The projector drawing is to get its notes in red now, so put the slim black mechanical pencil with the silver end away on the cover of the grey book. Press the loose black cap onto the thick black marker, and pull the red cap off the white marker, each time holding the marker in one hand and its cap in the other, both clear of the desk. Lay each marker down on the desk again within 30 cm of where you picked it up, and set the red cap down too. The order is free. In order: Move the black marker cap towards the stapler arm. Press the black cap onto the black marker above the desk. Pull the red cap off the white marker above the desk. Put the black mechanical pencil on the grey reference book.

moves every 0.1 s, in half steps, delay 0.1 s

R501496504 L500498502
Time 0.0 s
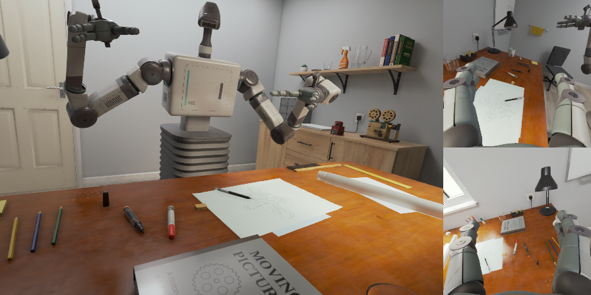C512 R421465415546523414412522458126t500425646i512574647m488574647e352528498 L559498446424514437435483574126t500575645i512426647m488426647e586543562

hold
R500496502 L501496504
L501496504
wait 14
R501500504 Lt500499500i500501500m500501500
R502508502502500502500t500506500i500494500m500494500 Lt500494500i500506500m500506500
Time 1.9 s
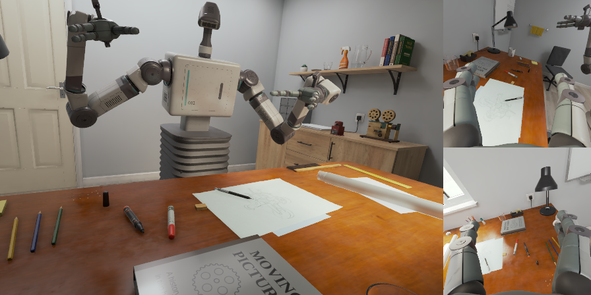C512 R421465415546523414412522458126t500425646i512574647m488574647e352528498 L559498446424514437435483574126t500575645i512426647m488426647e586543562

R502520500504500503500t500512500i500489500m500489500 Lt500488500i500512500m500512500
R500530498505500505500i500489500m500489500 Lt500488500i500512500m500512500
R503540496505500505500t500510499i500490499m500490499 Lt500490500i500511500m500511500
R503548494507500505500t500507500i500489500m500489500 Lt500493500i500511500m500511500
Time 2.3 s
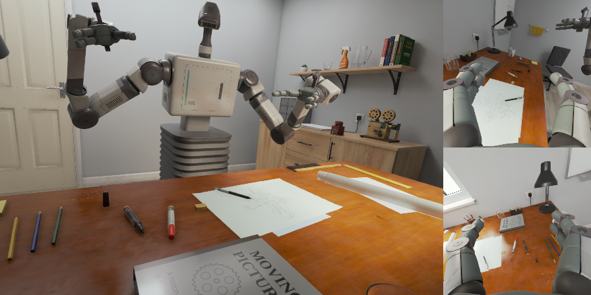C512 R421469414546526415411521459111t500435646i512564647m488564647e353529501 L559498446424514437435483574111t500565646i512437647m488437647e586543562

R503554494509502508500t500506500i500489500m500489500 Lt500495500i500511500m500511500
R503554494508502510500t500505500i500488500m500488500 Lt500495500i500511500m500511500
R503556494509500508500t500506500i500489499m500489499 Lt500494500i500511498m500511498
R503556494509500508500t500507500i500489494m500489494 Lt500493499i500511493m500511493
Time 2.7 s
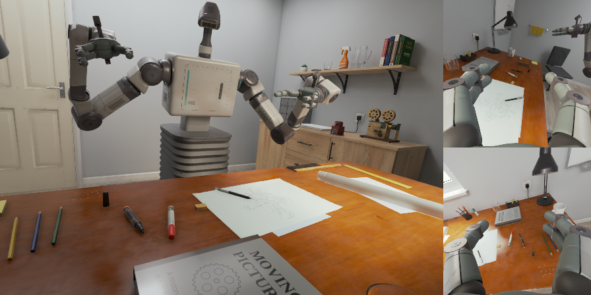C512 R422482412543533416410518461091t500443646i512551647m488551647e354532506 L559498446424514437435483574090t500557646i512449647m488449647e586543562

R501556494509500508500t500508500i500488489m500488489 Lt500492499i500512488m500512488
R503554494509500508500t500509499i500487485m500487485 Lt500491498i500513486m500513486
R503556494509502508500t500509495i500489489m500489489 Lt500491495i500511490m500511490
R503556494509502508500t500509492i500490494m500490494 Lt500491492i500511495m500511495
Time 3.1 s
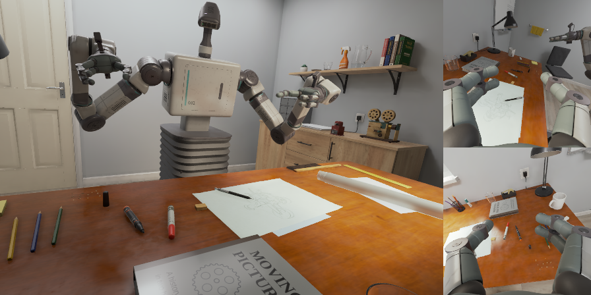C512 R422495410541541419409516462066t500452646i512535637m488535637e354534511 L559498446424514437435483574066t500548645i512465636m488465636e586543562

R503556494509500508500t500509489i500497498m500497498 Lt500490488i500503498m500503498
R503556494509500508500t500512488i500495500m500495500 Lt500488488i500504499m500504499
R502556492509500508500t500510491i500497500m500497500 Lt500490492
R502558492509500508500t500508495i500497500m500497500 Lt500492496
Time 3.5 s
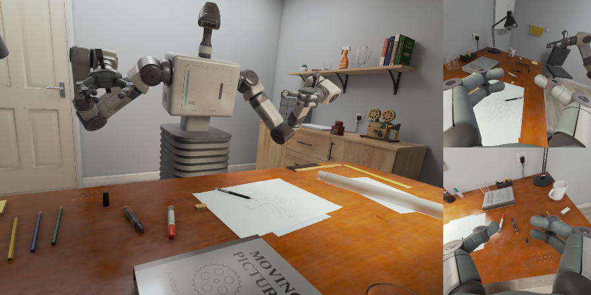C512 R423508409538549421408513463045t500465634i512527631m488527631e354534515 L559498446424514437435483574044t500534633i512473631m488473631e586543562

R503558494509502508500t500506499 Lt500494499i500502500m500502500
R503556494509502508500t500500502i500495498m500495498 Lt500500503i500505499m500505499
R503554494509500508500t500503500i500499500m500499500 Lt500498500i500501500m500501500
R502556492509500508500
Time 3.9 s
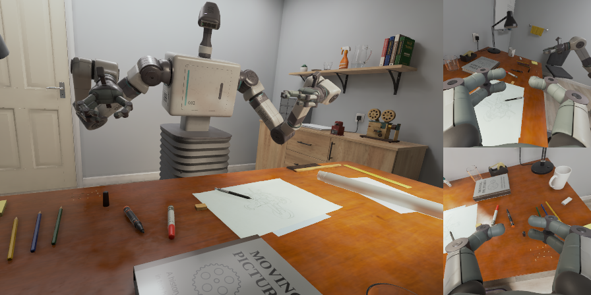C512 R424522406534556425407510465034t500473630i512524631m488524631e353533517 L559498446424514437435483574033t500526630i512476630m488476630e586543562

R502556492509500508500i500502501m500502501
R503556494509500508500
R503556494508502510500i500501500m500501500
R503556494509502508500
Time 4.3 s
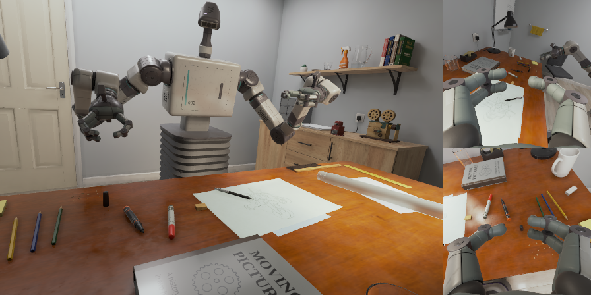C512 R424535404531563429406506465032t500475630i512524631m488524631e352532516 L559498446424514437435483574032t500525629i512477630m488477630e586543562

R503556493509500508500
R502554492509500508500
R503552494509500508500
R503544496507500505500
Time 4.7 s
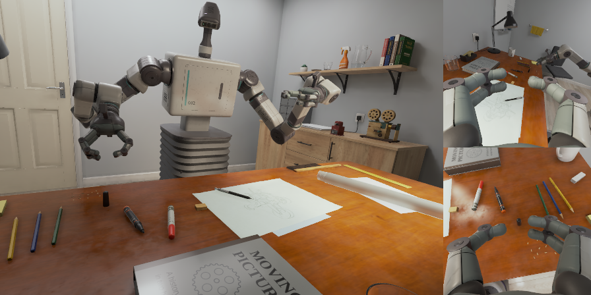C512 R424549402526569433406503467032t500475629i512524631m488524631e352531513 L559498446424514437435483574032t500525629i512477630m488477630e586543562

R503536496505500505500
R502528498505500505500
R500518498
R500508500
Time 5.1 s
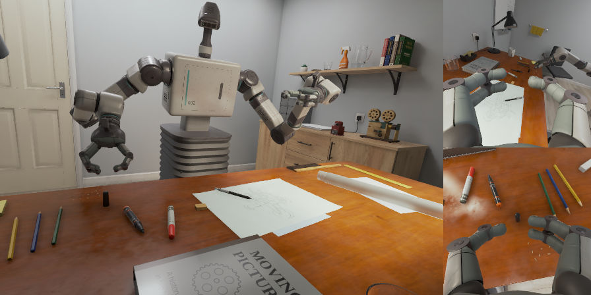C512 R425558401523574436406500467032t500475629i512524631m488524631e352530510 L559498446424514437435483574032t500525629i512477630m488477630e586543562

hold
hold
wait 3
R501494504 L501496504
R501492504 L501494504
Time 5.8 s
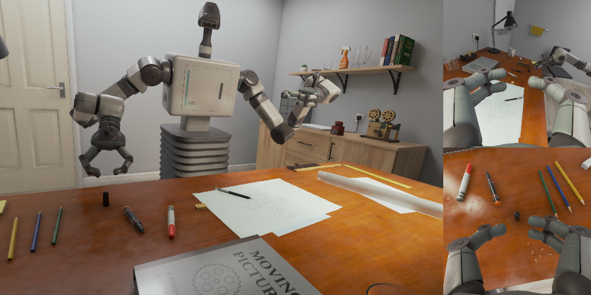C512 R425559401522574437406500467032t500475629i512524631m488524631e352531510 L559498446424514437435483574032t500525629i512477630m488477630e586543562

hold
hold
hold
R504520489500502500500e511510488
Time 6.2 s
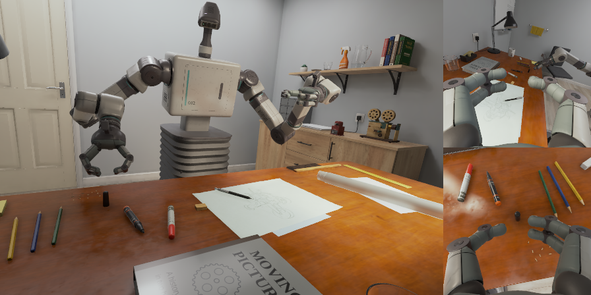C512 R425559401522574437406500467032t500475629i512524631m488524631e352530510 L559497446424514437435483574032t500525629i512477630m488477630e586542562

R509542477e516516479
R510552471e517516475
R510550469502500500500e519516473
R509540473e519512475 L499496504
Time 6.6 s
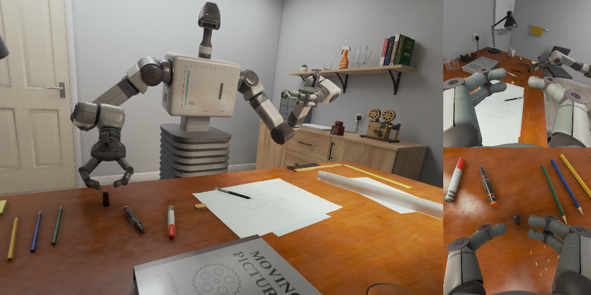C512 R427568396522574437405500468032t500475629i512524631m488524631e354533507 L559497446424514437435483574032t500525629i512477630m488477630e586543562

R508526481t500503500i500497500m500497500
R504514491t500505500i500495500m500495500
Ri500495500m500495500
Rt500503500i500495500m500495500
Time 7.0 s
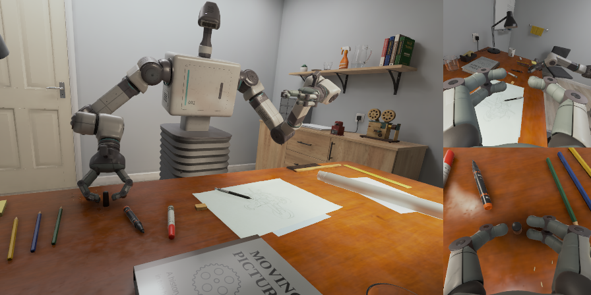C512 R428574392522575437405500467026t500478629i512521631m488521631e357535503 L559497446424514437435483574032t500525629i512477630m488477630e586542562

R500496502t500502500i500495500m500495500
Rt500502500i500495500m500495500
Rt500503500i500495500m500495500
Rt500504500i500495500m500495500
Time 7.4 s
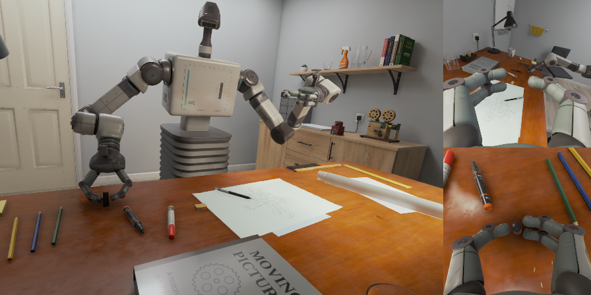C512 R428574392522575437405500467017t500481630i512516631m488516631e357535503 L559497446424514437435483574032t500525629i512477630m488477630e586542562

Rt500504500i500495500m500495500
Rt500504500i500495500m500495500
Rt500504500i500495500m500495500
Rt500499500i500495500m500500499
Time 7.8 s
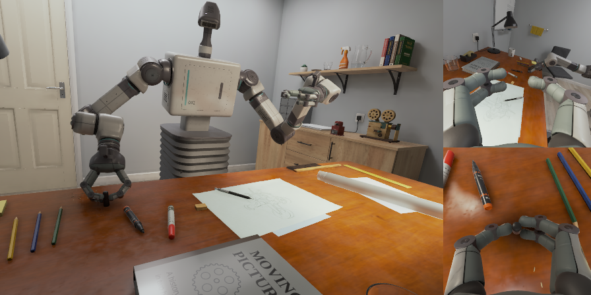C512 R428574392522575437405500467009t500485630i512510631m488511631e357535503 L559497446424514437435483574032t500525629i512477630m488477630e586542562

Rt500501498i500499498m500498498
Rt500503497i500498498m500496497
Rt500505497
R500492502t500504499m500497499
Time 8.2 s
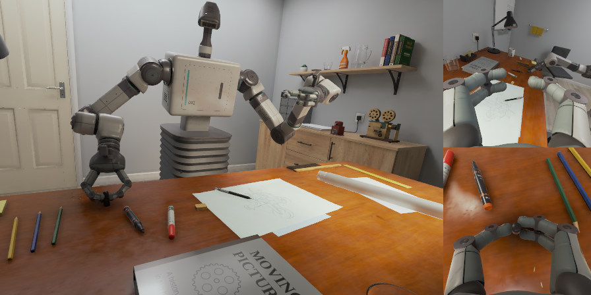C512 R428574392522575437405500467008t500485629i512509630m488511631e357535503 L559497446424514437435483574032t500525629i512477630m488477630e586542562

R500470502i500498499m500496499
R503448507
R521438527498490500500m500496498
R539446548500480500500
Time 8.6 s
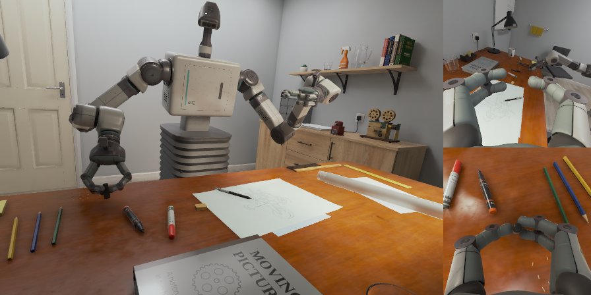C512 R429567393522575437406500467007t500486629i512509631m488511631e356533502 L559497446424514437435483574032t500525629i512477630m488477630e586542562

R554468568500472500500e488490508
R566486578500466500500e491496515
R567498582500464500500
R566498580500466500500
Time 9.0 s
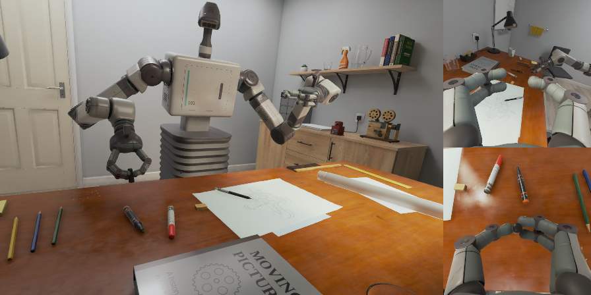C512 R442561408536575444415500447007t500486629i512509631m488511631e353531504 L559497446424514437435483574032t500525629i512477630m488477630e586543562

R554512568500472500500
R541526549500478500500
R521540527
R506548511500496500500
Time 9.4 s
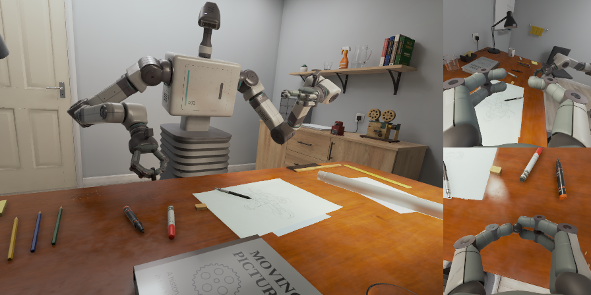C512 R453565421545575451427499432007t500486629i512509631m488511631e351529506 L559497446424514437435483574032t500525629i512477630m488477630e586543562

R501540504
R500526502
R500512502
hold
